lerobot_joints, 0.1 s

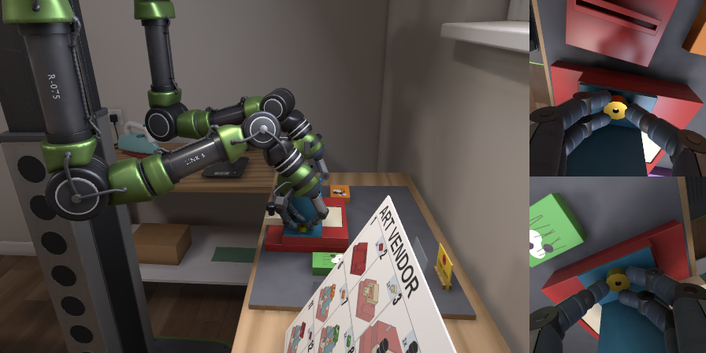R joints -23 -9 116 -19 -70 -131, 456 -73 79, 7 21 -97, -94 35 1, 12, tips 0 -17 144, 12 16 145, -12 7 143. L joints -15 -9 116 -3 -65 -156, 460 96 77, 0 -23 -97, 100 8 -1, 13, tips 0 16 143, 12 -15 145, -12 -14 145. Torso joints 730. Base. Camera 479 -817 506, -13 91 -39, 99 12 -5
{"right_j1.pos": -23.0, "right_j2.pos": -9.2, "right_j3.pos": 115.8, "right_j4.pos": -19.4, "right_j5.pos": -69.7, "right_j6.pos": -131.2, "right_grip.pos": 9, "right_thumb_x.pos": 0.0, "right_thumb_y.pos": -17.1, "right_thumb_z.pos": 143.5, "right_index_x.pos": 11.5, "right_index_y.pos": 16.2, "right_index_z.pos": 145.3, "right_middle_x.pos": -11.5, "right_middle_y.pos": 7.0, "right_middle_z.pos": 142.9, "left_j1.pos": -14.8, "left_j2.pos": -9.2, "left_j3.pos": 115.7, "left_j4.pos": -2.9, "left_j5.pos": -65.5, "left_j6.pos": -155.7, "left_grip.pos": 10, "left_thumb_x.pos": 0.0, "left_thumb_y.pos": 15.6, "left_thumb_z.pos": 142.9, "left_index_x.pos": 11.5, "left_index_y.pos": -14.7, "left_index_z.pos": 145.2, "left_middle_x.pos": -11.5, "left_middle_y.pos": -13.9, "left_middle_z.pos": 145.1, "t1.pos": 730.3, "forward.pos": 0.0, "left.pos": 0.0, "turn_left.pos": 0.0}

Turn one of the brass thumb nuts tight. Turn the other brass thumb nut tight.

{"right_j1.pos": -25.8, "right_j2.pos": -8.8, "right_j3.pos": 115.2, "right_j4.pos": -27.8, "right_j5.pos": -74.5, "right_j6.pos": -118.4, "right_grip.pos": 0, "right_thumb_x.pos": 0.0, "right_thumb_y.pos": -2.1, "right_thumb_z.pos": 137.7, "right_index_x.pos": 11.5, "right_index_y.pos": 1.7, "right_index_z.pos": 140.4, "right_middle_x.pos": -11.5, "right_middle_y.pos": 3.0, "right_middle_z.pos": 141.9, "left_j1.pos": -11.6, "left_j2.pos": -8.7, "left_j3.pos": 115.0, "left_j4.pos": 7.3, "left_j5.pos": -64.8, "left_j6.pos": -170.3, "left_grip.pos": 0, "left_thumb_x.pos": 0.0, "left_thumb_y.pos": 0.6, "left_thumb_z.pos": 137.9, "left_index_x.pos": 11.5, "left_index_y.pos": -2.3, "left_index_z.pos": 141.3, "left_middle_x.pos": -11.5, "left_middle_y.pos": -2.9, "left_middle_z.pos": 141.1, "t1.pos": 730.2, "forward.pos": -0.3, "left.pos": -0.2, "turn_left.pos": 0.0}
